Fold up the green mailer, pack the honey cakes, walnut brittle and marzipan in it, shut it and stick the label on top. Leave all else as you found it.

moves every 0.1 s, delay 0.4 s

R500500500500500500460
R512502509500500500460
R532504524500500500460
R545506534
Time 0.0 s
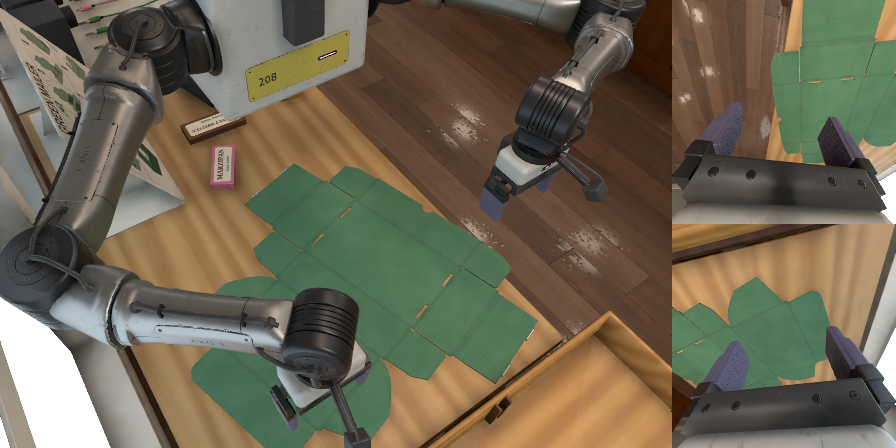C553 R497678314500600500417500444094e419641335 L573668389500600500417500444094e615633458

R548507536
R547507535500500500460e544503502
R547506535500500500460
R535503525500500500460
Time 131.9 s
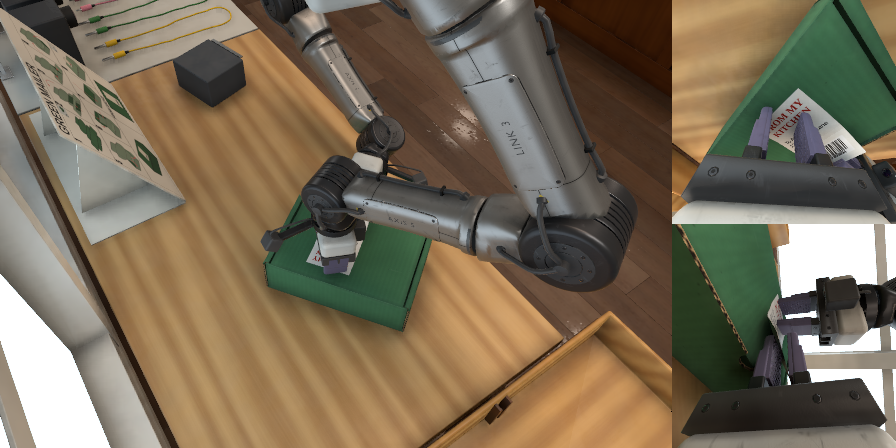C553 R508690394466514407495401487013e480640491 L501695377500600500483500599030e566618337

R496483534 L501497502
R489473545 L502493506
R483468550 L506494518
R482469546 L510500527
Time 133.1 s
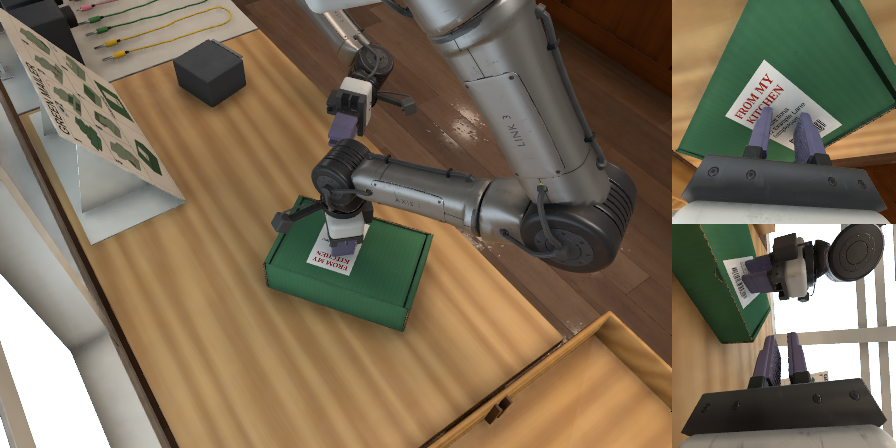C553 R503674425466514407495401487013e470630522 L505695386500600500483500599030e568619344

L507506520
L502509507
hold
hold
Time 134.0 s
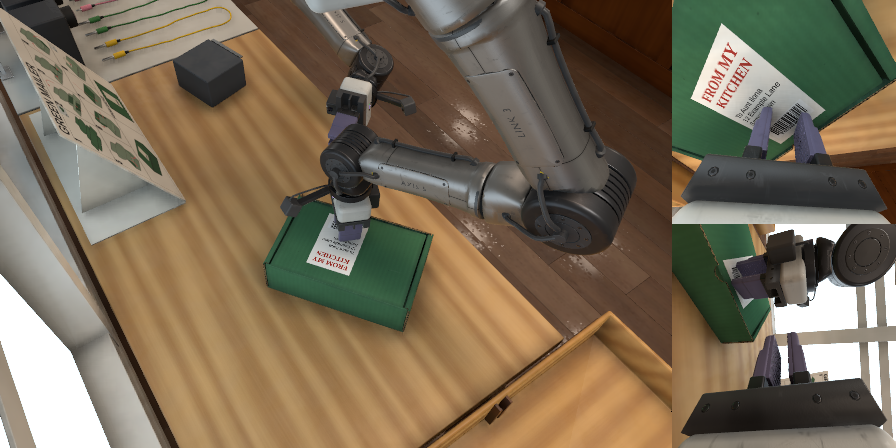C553 R503674425466514407495401487013e470630522 L508695394500600500483500599030e570619350

R495493505500500500540 L541478497
R494493505500500500540 L542480497e523465480
R494493505500500500535 L542481497e515467472
R494493504 L539483496e504474466
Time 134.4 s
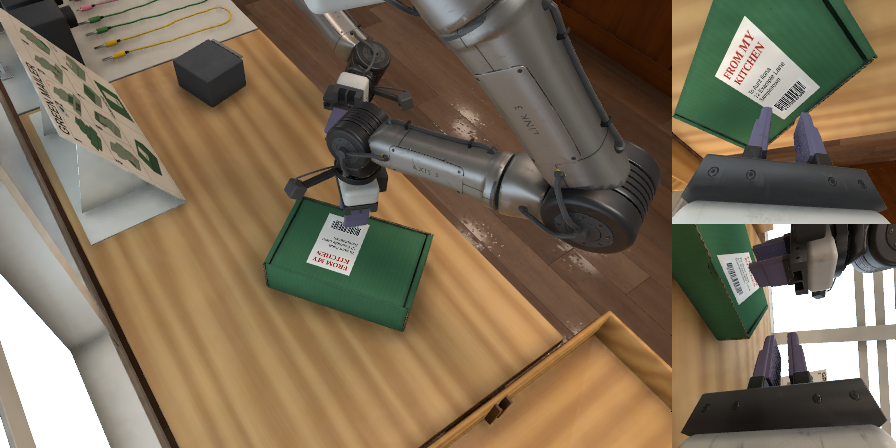C553 R501671427466514407495401487017e468629524 L512683393500600500483500599030e575614347

L525489498e499485476
Le500495491
R500500501
hold
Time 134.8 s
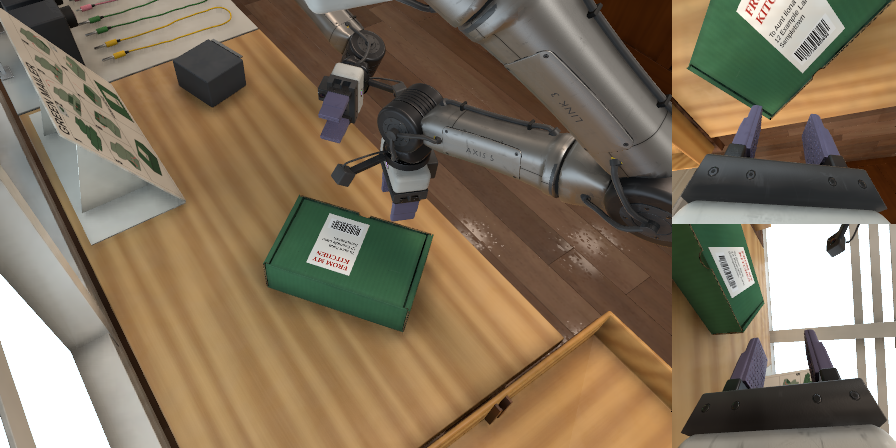C553 R499668429466514407495401487053e465627527 L530673392500600500483500599056e584599338

hold
hold
hold
hold
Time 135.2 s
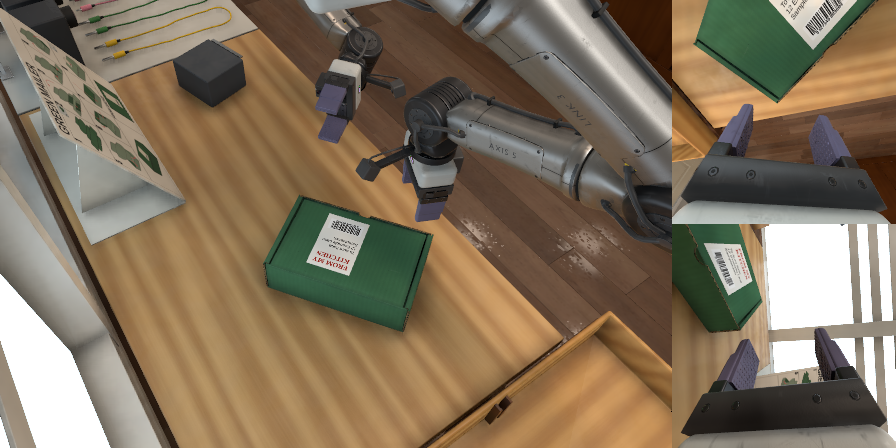C553 R498667430466514407495401487070e465627528 L536671391500600500483500599070e584596332

hold
hold
hold
hold
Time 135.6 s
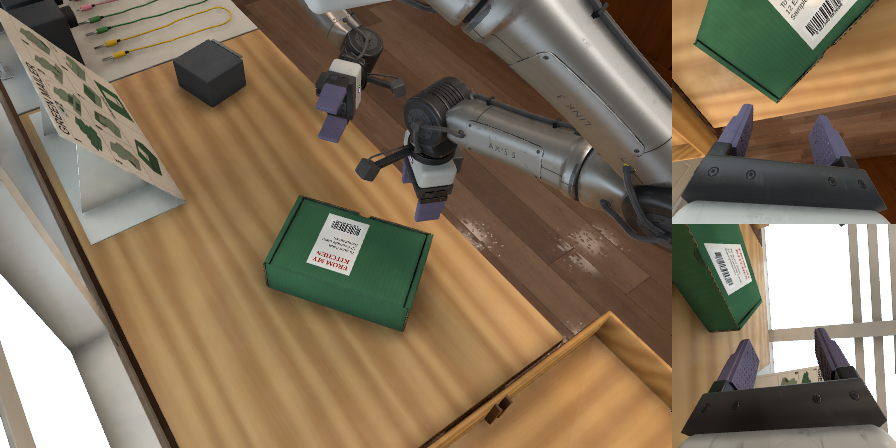C553 R498667430466514407495401487070e465627528 L536671391500600500483500599070e584596332

hold
hold
hold
hold
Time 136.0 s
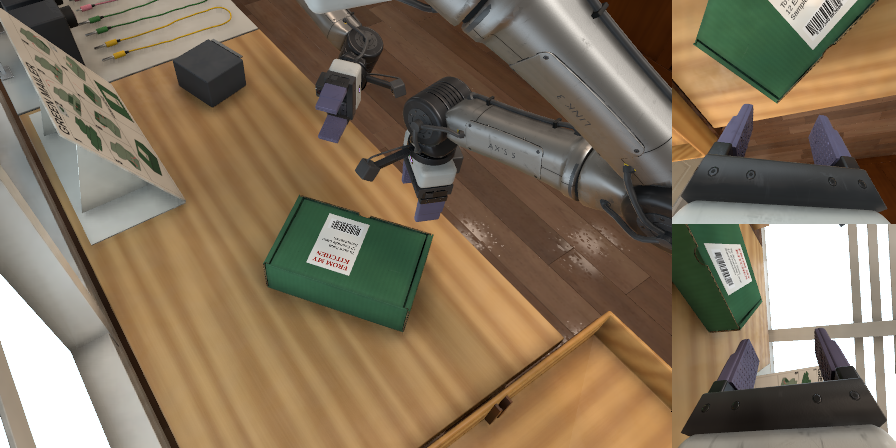C553 R498667430466514407495401487070e465627528 L536671391500600500483500599070e584596332

done
